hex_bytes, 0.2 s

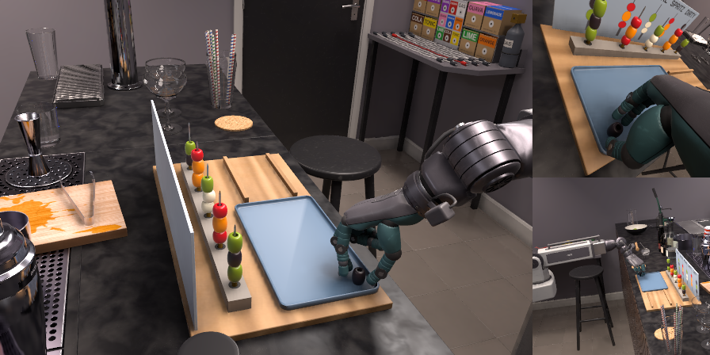R 150 435 545, -8 99 -12, -84 0 54, 25, tips 15 28 122, 24 67 123, 6 68 122, -8 32 78, -18 32 70. Base. Camera 471, 2 47 88, 100 -4 0

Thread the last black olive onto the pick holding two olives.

800800800800800800D4280082D8008007D08008007D9800800800800800800800800800800
